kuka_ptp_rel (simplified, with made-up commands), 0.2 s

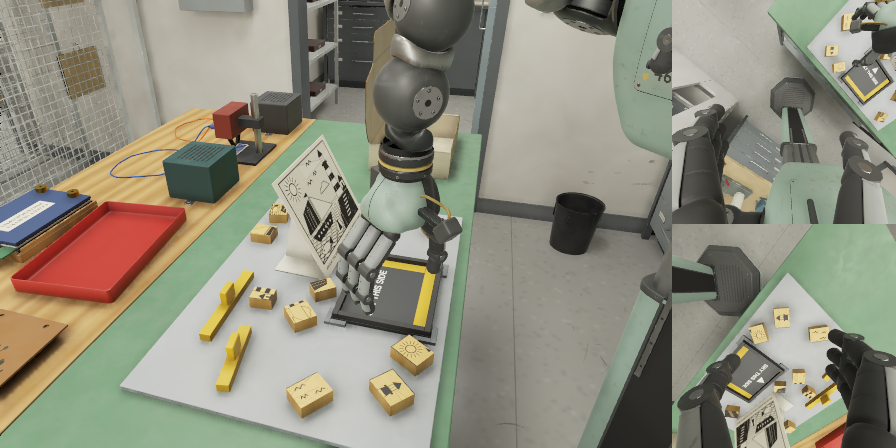R joints 113 22 -117 111 -66 13 170, 474 -87 239, 0 0 -100, 99 14 0, 101, tips 0 -61 146, 23 58 147, 0 58 147, -23 58 147. L joints 155 36 -101 131 -75 58 -82, 312 127 523, 0 0 -100, 0 -100 0, 126, tips 0 76 145, 23 -74 147, 0 -74 147, -23 -74 147. Torso joints 905. Base. Camera 728 335 611, -32 -79 -52, -92 38 -1

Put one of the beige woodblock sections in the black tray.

R: PTP_REL {A1 -1.93, A2 -0.85, A3 -2.02, A4 -0.64, A5 2.11, A6 -2.30, A7 -0.03}
R: GRIP(86.0)
R: SET_thumb({thumb_x 0.0, thumb_y 3.4, thumb_z 1.0})
R: SET_index({index_x 0.0, index_y -6.4, index_z 0.8})
R: SET_middle({middle_x 0.0, middle_y -6.4, middle_z 0.8})
R: SET_ring({ring_x 0.0, ring_y -6.4, ring_z 0.8})
L: PTP_REL {A1 -0.05, A2 0.04, A3 0.03, A4 0.10, A5 0.06, A6 -0.06, A7 0.11}
